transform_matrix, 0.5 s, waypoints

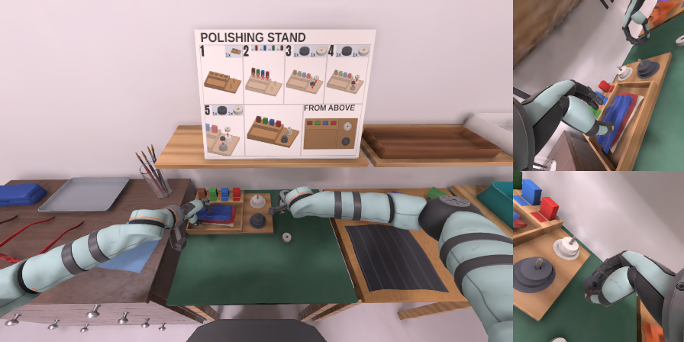R 518 -95 78, 1 10 -100, 100 0 1, 25, tips 13 20 104, 18 58 105, 3 58 105. L 458 180 118, 22 -13 -97, -84 48 -26, 36, tips 13 -15 105, 18 -63 105, 3 -64 105. Base. Head 0 37. Camera 142 0 640, 72 0 -70, 0 -100 0
right matrix: -0.003 1.000 0.010 0.518 0.995 0.002 0.096 -0.095 0.096 0.010 -0.995 0.078; gripper: 0.025; thumb: 0.013 0.020 0.104; index: 0.018 0.058 0.105; middle: 0.003 0.058 0.105
left matrix: -0.494 -0.841 0.221 0.458 -0.870 0.476 -0.130 0.180 0.004 -0.257 -0.966 0.118; gripper: 0.036; thumb: 0.013 -0.015 0.105; index: 0.018 -0.063 0.105; middle: 0.003 -0.064 0.105
base: 0.000 0.000 0.000
head: -0.002 0.650

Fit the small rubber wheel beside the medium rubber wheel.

right matrix: -0.003 1.000 -0.001 0.498 0.996 0.004 0.089 -0.040 0.089 -0.001 -0.996 0.088; gripper: 0.010; thumb: 0.014 0.036 0.100; index: 0.017 0.048 0.102; middle: 0.003 0.053 0.103
left matrix: -0.483 -0.847 0.222 0.458 -0.876 0.468 -0.119 0.180 -0.003 -0.252 -0.968 0.118; thumb: 0.013 -0.014 0.105; index: 0.018 -0.064 0.105
